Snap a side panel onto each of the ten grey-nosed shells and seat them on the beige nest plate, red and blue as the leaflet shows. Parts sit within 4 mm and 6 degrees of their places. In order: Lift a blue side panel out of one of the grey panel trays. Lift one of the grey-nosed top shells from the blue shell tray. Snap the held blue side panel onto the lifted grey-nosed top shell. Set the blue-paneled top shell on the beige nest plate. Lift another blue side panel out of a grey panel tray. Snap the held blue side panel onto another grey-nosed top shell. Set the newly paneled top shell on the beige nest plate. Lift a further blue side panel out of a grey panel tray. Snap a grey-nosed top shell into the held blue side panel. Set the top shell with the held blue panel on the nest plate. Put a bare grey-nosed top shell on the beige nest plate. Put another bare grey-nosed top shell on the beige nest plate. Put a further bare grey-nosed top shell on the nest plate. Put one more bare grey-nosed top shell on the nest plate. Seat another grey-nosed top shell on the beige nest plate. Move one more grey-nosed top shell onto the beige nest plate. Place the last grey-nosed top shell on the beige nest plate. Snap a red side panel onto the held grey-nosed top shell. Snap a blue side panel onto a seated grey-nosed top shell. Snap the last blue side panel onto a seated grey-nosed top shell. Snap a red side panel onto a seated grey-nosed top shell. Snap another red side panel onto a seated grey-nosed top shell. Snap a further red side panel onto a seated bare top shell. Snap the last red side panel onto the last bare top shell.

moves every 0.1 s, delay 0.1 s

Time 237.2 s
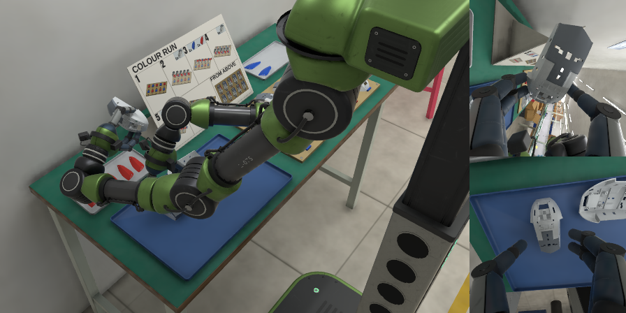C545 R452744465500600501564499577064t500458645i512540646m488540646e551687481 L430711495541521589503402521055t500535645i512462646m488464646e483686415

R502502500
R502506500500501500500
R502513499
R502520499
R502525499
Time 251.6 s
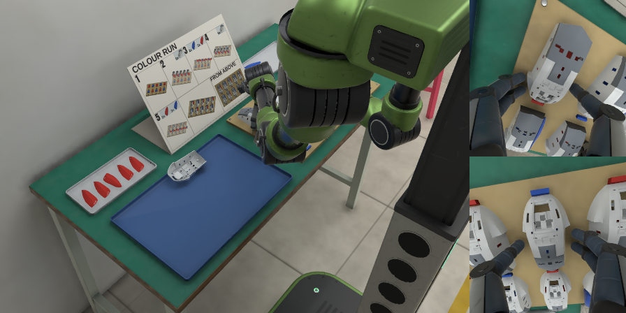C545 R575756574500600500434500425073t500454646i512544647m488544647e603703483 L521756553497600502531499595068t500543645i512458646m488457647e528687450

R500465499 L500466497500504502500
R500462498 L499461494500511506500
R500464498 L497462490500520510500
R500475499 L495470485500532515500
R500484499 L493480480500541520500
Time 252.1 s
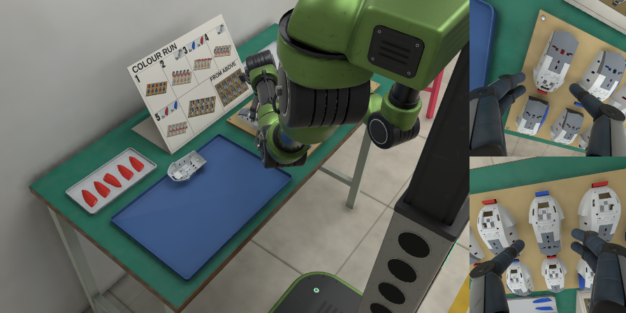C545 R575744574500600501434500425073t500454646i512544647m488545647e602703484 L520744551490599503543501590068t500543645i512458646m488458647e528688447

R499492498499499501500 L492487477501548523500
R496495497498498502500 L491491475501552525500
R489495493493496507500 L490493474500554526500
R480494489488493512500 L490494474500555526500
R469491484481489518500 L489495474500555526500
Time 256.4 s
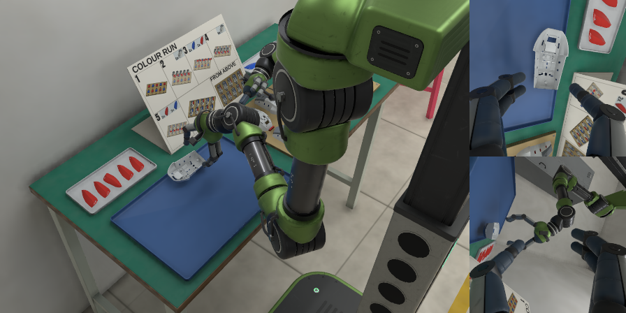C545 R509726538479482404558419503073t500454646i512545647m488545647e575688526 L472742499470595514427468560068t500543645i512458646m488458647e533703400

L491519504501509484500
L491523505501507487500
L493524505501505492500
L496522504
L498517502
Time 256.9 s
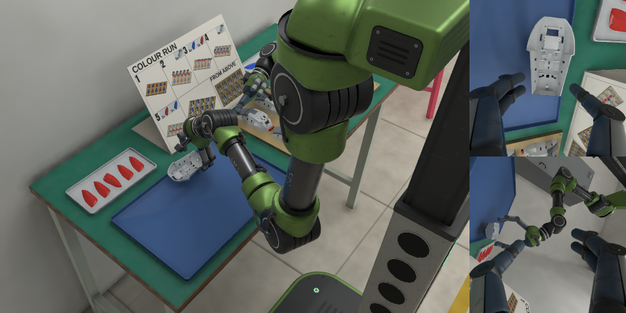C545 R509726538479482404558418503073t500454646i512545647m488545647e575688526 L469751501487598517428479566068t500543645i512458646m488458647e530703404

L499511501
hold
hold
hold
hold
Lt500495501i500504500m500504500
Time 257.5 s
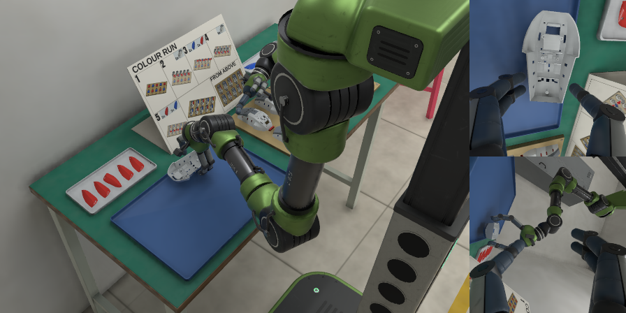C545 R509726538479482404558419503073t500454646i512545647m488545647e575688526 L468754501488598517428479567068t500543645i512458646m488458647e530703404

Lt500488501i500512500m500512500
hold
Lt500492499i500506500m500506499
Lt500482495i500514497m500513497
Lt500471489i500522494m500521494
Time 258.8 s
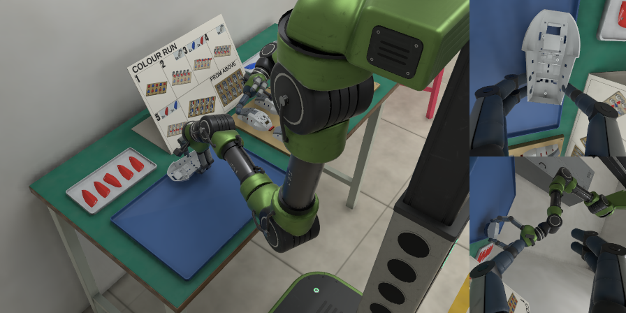C545 R509726538479482404558419503073t500454646i512545647m488545647e575688526 L469753501488598517428479567047t500531644i512466646m488467646e530703404

L501473499t500478494i500521495m500519496
L501465498
L501461498t500479494i500520495m500518496
L501466499
L500473499t500480495
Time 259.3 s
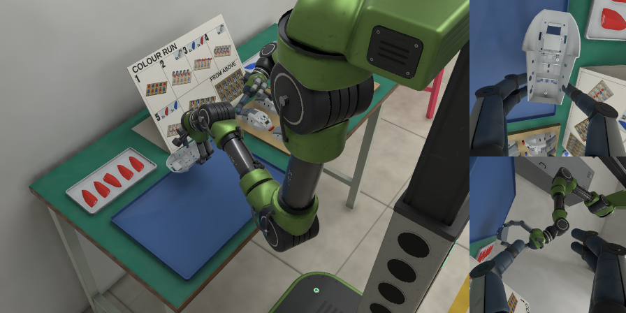C545 R509726538479482404558419503073t500454646i512545647m488545647e575688526 L469741501488598517428480567047t500531645i512466646m488467646e530703405

L500484499
hold
L500496499499499500500
hold
hold
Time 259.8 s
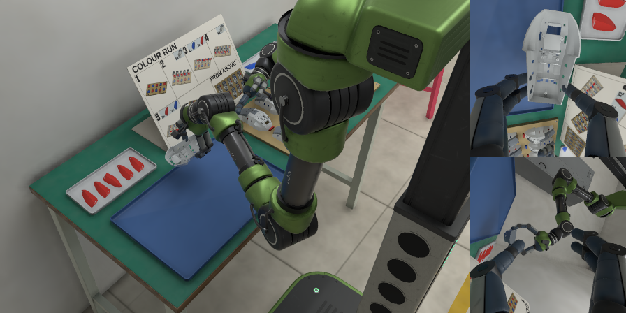C545 R509726538479482404558419503073t500454646i512545647m488545647e575688526 L469737501488598516428480566047t500531645i512467646m488468646e529703406

L501499499500500500500
hold
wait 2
R503498504501501502500 L502499500500497497500
R505496511502502504500 L503499502499494494500
R509493522503504507500 L506498505499488488500
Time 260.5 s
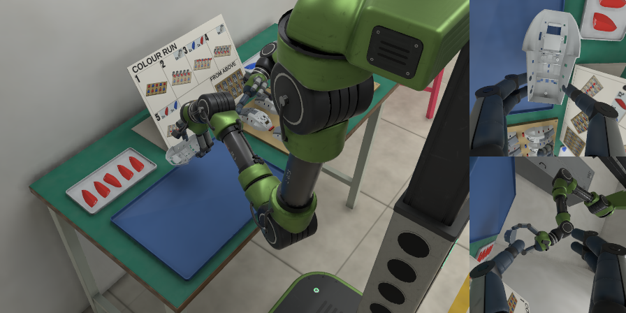C545 R509725539479482404559419502073t500454646i512545647m488545647e575687526 L469737501490598516426482565047t500531645i512467646m488468646e529702407

R512490530505506510500 L509497508498483483500
R513488530506507511500 L511496509498478479500
R511488523506507511500 L513495510497476476500
R506489509505506509500 L513495510497474474500
R501491496503504506500 L514495510497474473500
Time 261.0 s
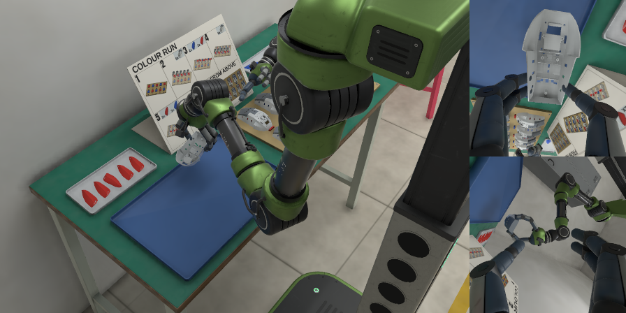C545 R513722550473485405569428492073t500454646i512545647m488545647e578687529 L474736505513598514409506542047t500531645i512467646m488468646e523700416

R498493489 L513495510497473473500
R496495487 L513495510497473474500
R497497490500500501500 L513496511497473474500
L514496511497474473500
L514497510497474473500
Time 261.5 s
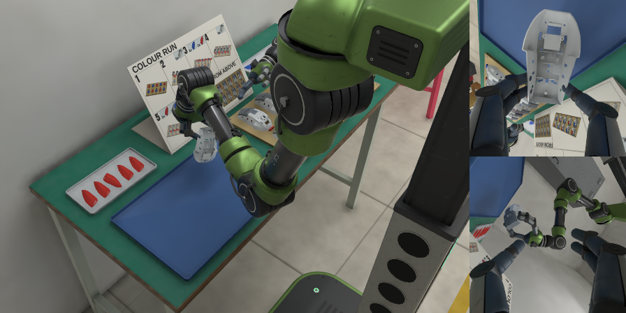C545 R512720546472485405571430490073t500454646i512545647m488545647e580690525 L480735510541589521409541507047t500531645i512467646m488468646e517697425

L514496510497474473500
L514496509497474473500
L514496509497474473500
L515497509497474473500
L515497509497474473500
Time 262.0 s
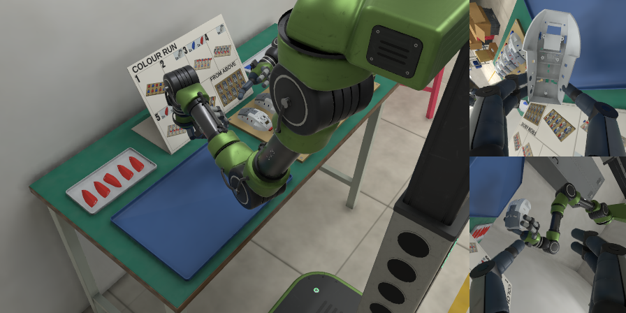C545 R512720546472485405571431490073t500454646i512545647m488545647e580690525 L486733515560571537432570477047t500532645i512467646m488468646e513695428

L515497509496473473500
L515497509496473473500
L516497509496474473500
L515498508496475473500
L515498507494476473500
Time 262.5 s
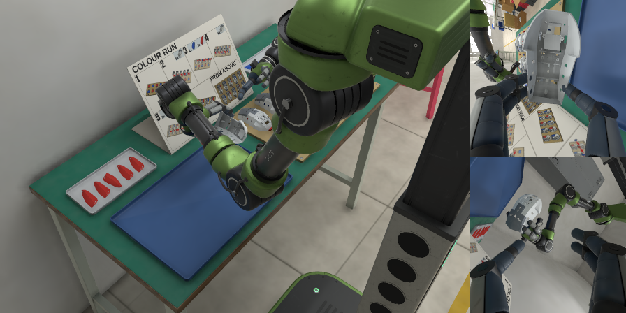C545 R512720546472485405571431490073t500454646i512545647m488545647e580690525 L492732520565549557473586456047t500532645i512467646m488468646e512696426

L514498506492477472500
L514499505490479470500
L514499504488481469500
L513499503487482468500t500481495i500519495m500516496
L512499502486483468500
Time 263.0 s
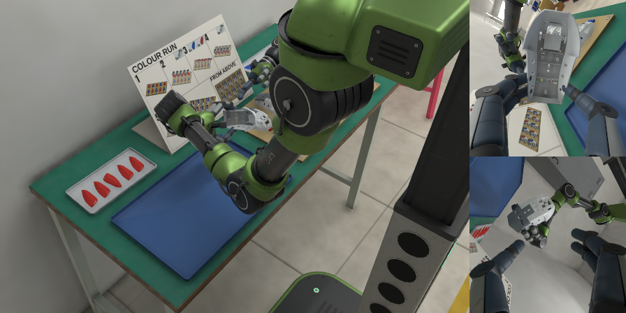C545 R512720546472485405571431490073t500454646i512545647m488545647e580690525 L497731523563532571522580444047t500532645i512467646m488468646e512696425

L513499502486484467500
L513500502486484467500
L513499502486484467500
L513499502485484467500
L513499502485483468500
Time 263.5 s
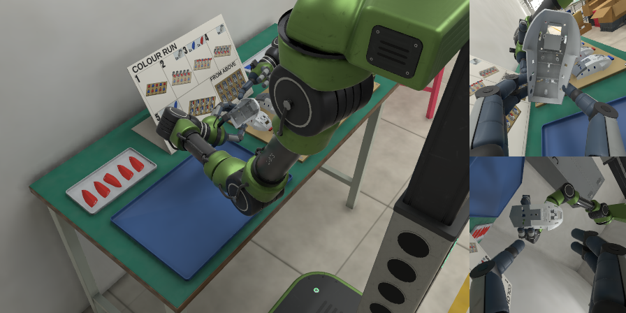C545 R512720546472485405571431490073t500454646i512545647m488545647e580690525 L502731524557519580565549442047t500532645i512467646m488468646e512697423

L514499502486483468500
L514499502486483468500
L514499502486483467500
L513498502486483467500
L513499501486484467500
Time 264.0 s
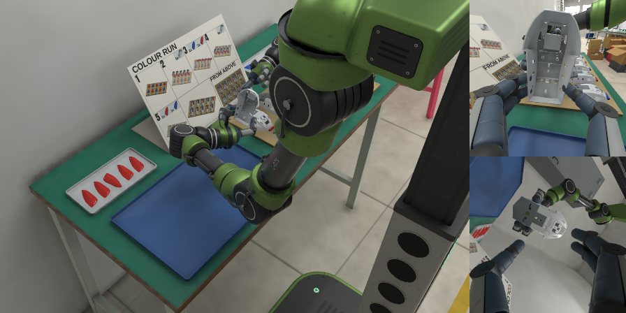C545 R512720546472485405571431490073t500454646i512545647m488545647e580690525 L507730526544513589589505455047t500532645i512467646m488468646e517699418

L513498501487484469500
L513498501488485471500
L511498501490487476500
L508499500493491482500
L505499500496494489500
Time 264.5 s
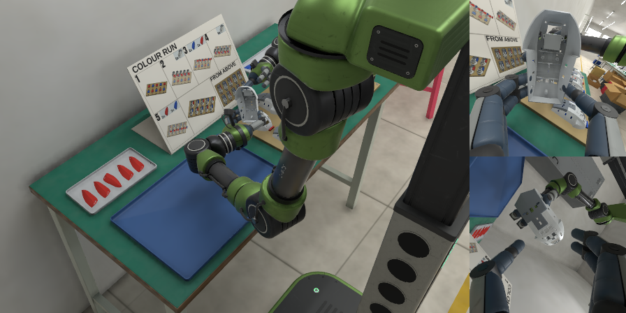C545 R512720546472485405571431490073t500454646i512545647m488545647e580690525 L511730527532513594590466474047t500532645i512467646m488468646e524701412

L502500499498497494500
hold
hold
hold
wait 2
R499498493
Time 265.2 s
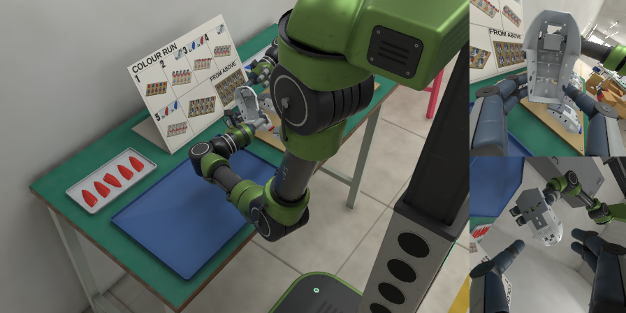C545 R512720546472485405571431490073t500454646i512545647m488545647e580690525 L511730527530513594589460477047t500532645i512467646m488468646e525702411

R497497487500501500500
R494496479
R492495474
R492495473
R492495476
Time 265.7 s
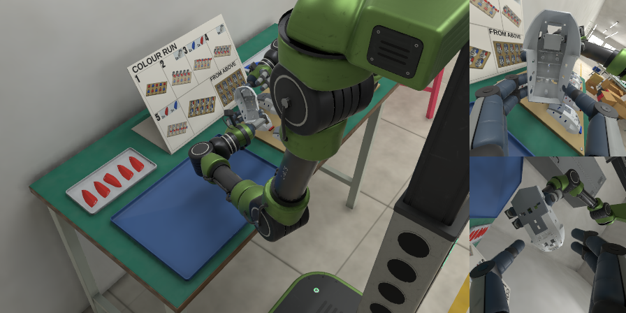C545 R510719539471485405571430489073t500454646i512545647m488545647e582693518 L511730527530513594589460477047t500532645i512467646m488468646e525702411

R494496482
R497498488
hold
hold
R500499498
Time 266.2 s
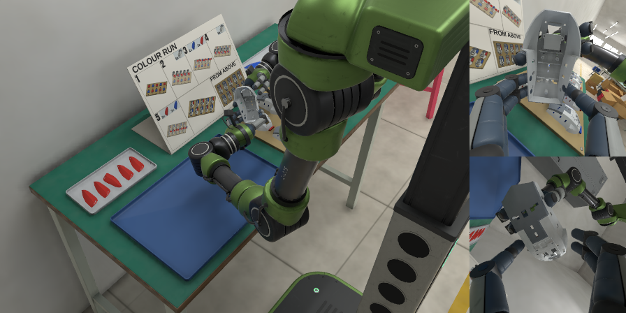C545 R508718535471485405571430489073t500454646i512545647m488545647e583695515 L511730527530513594589460477047t500532645i512467646m488468646e525702411

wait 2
Rt500508500i500492500m500492500
Rt500503500i500497500m500497500
Rt500514498i500489499m500489499
Rt500505500i500495500m500495500
Rt500505500i500495500m500495500
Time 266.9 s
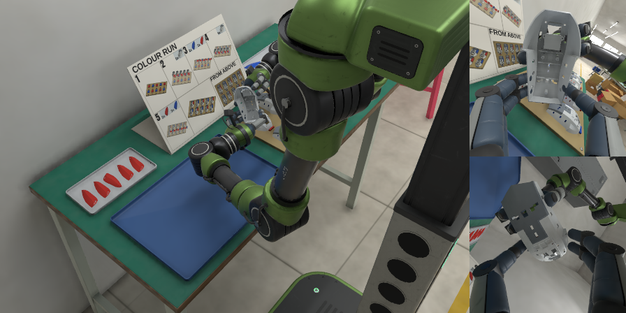C545 R508718535471485405571430489058t500462645i512538646m488538646e583695515 L511730527530513594589460477047t500532645i512467646m488468646e525702411

Rt500509499i500494499m500494499
Rt500522495i500484497m500484497
Rt500533489i500475494m500475494
Ri500475494m500475494
Rt500531490i500474494m500475494
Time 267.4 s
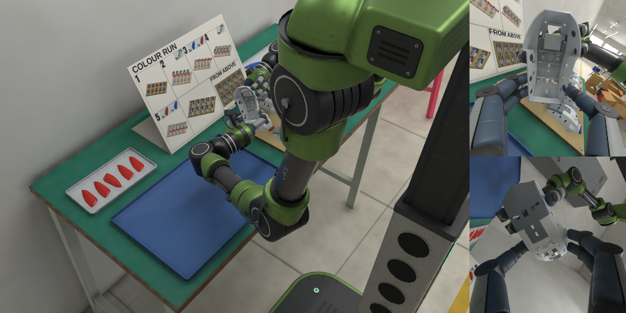C545 R508718535471485405571431489055t500465644i512537646m488537646e583695515 L511730527530513594589460477047t500532645i512467646m488468646e525702411

Rt500529492i500475495m500476495
Rt500527492i500477495m500477495
Rt500526493
Ri500478495m500478495
Rt500525494m500479496
Ri500479496
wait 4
Lt500490498i500510498m500508498
Lt500499500i500501500m500501500
Lt500501500i500498500m500498500
Lt500502500i500497500m500497500
Lt500503500i500496500m500496500
Lt500506500i500494500m500494500
Lt500507500i500496500
Rt500523494i500480496m500481496 Li500497500m500496500
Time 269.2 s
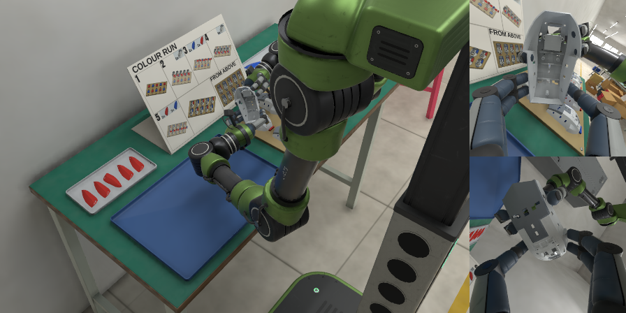C545 R508718535471485405571431489054t500465645i512536646m488536646e583695515 L511730527530513594589460477059t500538645i512462646m488463646e525702411

Ri500481496m500482496 Lt500502500
Rt500522495m500483497
Rt500521495
Ri500482497
hold
L500499497
L499498493
L496497487
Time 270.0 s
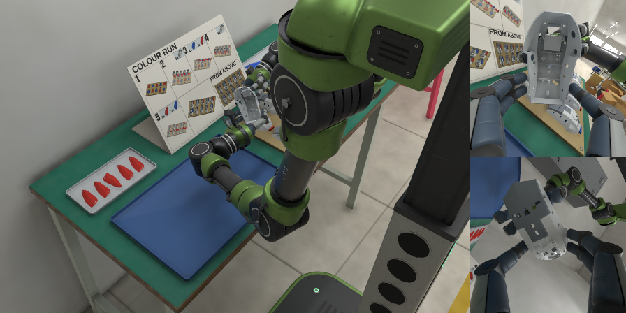C545 R508718535471485405571430489054t500465645i512536646m488536646e583695515 L511730527530513594589460477064t500542645i512460646m488460646e525702410

L494496480
L492496475
L493496474
L493496479
L496497485
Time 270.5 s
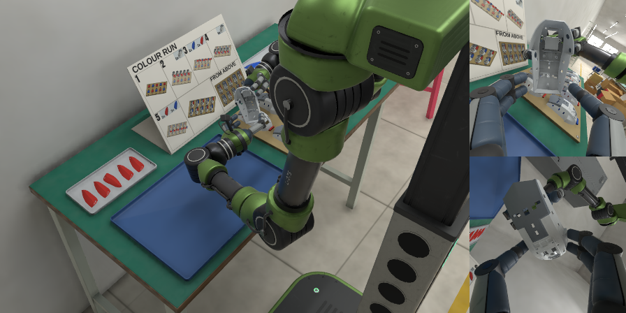C545 R508718535471485405571430489054t500465645i512536646m488536646e583695515 L509729519530514594589460477064t500542645i512460646m488460646e528703405

hold
hold
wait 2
Lt500502501i500498501m500498501
Lt500510503i500490503m500490503
Lt500521503i500483503m500479503
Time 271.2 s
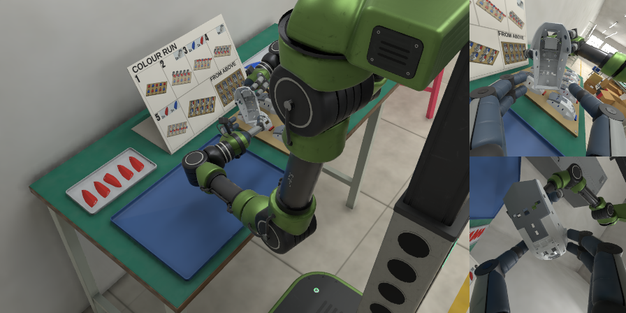C545 R508718535471485405571430489054t500465645i512536646m488536646e583695515 L508728517530513594589460477071t500545646i512457647m488457648e528703404

Lt500526500i500473500m500472499
Lt500523498i500480499m500479498
Li500483497m500486497
hold
hold
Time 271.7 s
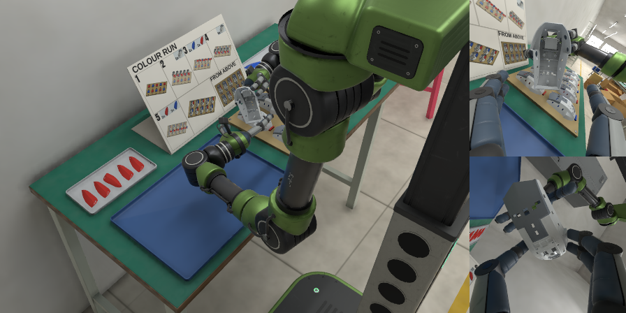C545 R508718535471485405571430489054t500465645i512536646m488536646e583695515 L508728517530513594589460477126t500574646i512428647m488428647e528703404

hold
L495500493500499504500t500492500i500508500m500509500
L488499485500499510500t500488500i500512500m500512500
L476499472499498520500i500511500m500511500
L464499459498497530500t500490499i500511499m500511499
L453499446496495539500t500490500i500511500m500511500
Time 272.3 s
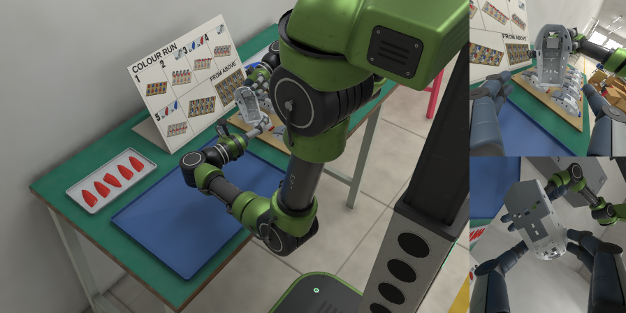C545 R508718535471485405571430489054t500465645i512536646m488536646e583695515 L504728512527517595594472479107t500563646i512438647m488439647e530703401

L446499438496494545500t500489500i500511500m500512500
L442499433495494549500t500489500i500512500m500512499
L440499430495494551500t500489499i500512497m500512495
L439500430495493552500t500489494i500512492m500512490
L439500429495493552500t500488488i500513485m500513485
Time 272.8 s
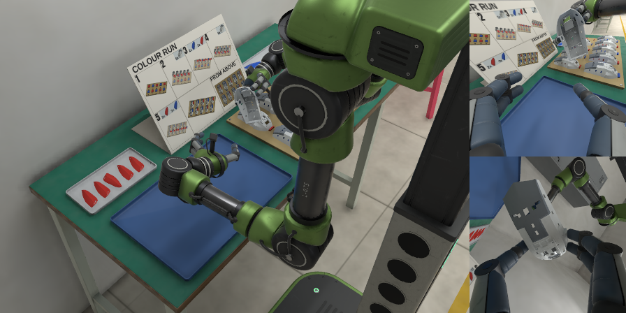C545 R508718535471485405571430489054t500465645i512536646m488536646e583695515 L482729488503532595594530486072t500547645i512457645m488458644e539703394

L439501429495493552500t500488485i500511487m500511489
L439501429494493552500t500489489i500510492m500510494
L439501429494493552500t500489494i500509497m500505498
L441501429494493551500t500494498i500504499m500506499
L449502428492495547500t500495500i500504500
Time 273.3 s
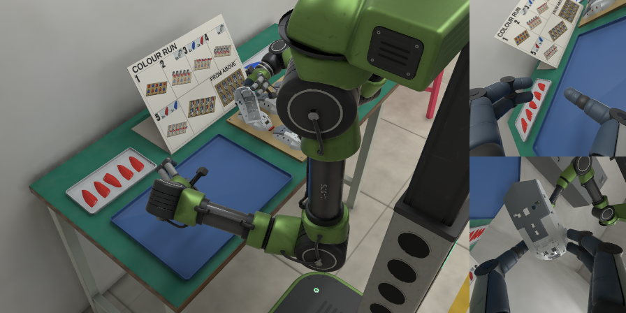C545 R508718535471485405571430489054t500465645i512536646m488536646e583695515 L458729460472530591555583489038t500529630i512474631m488473631e549702394

L462502427489497540500t500496498i500504499m500504499
L483502425484500528500t500498500i500502500m500501500
L504501424479502517500t500495498i500504499m500504499
L524501422474504506500t500500501i500499500m500499500
L538501421471505498500i500499500
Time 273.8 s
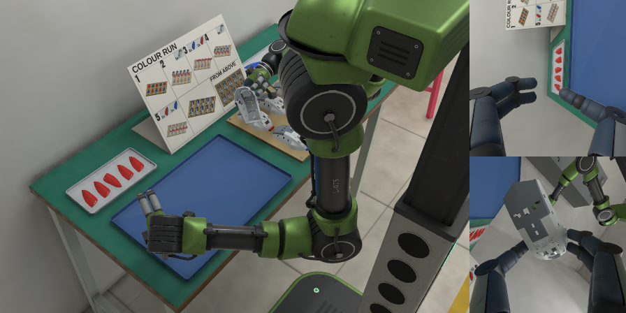C545 R508718535471485405571430489054t500465645i512536646m488536646e583695515 L448730431459532586516595473028t500523628i512478630m488478630e554701400

L547501421470506493500
L550500421469506490500
L551500421469506489500
L551500421468506489500
L551501421468506489500
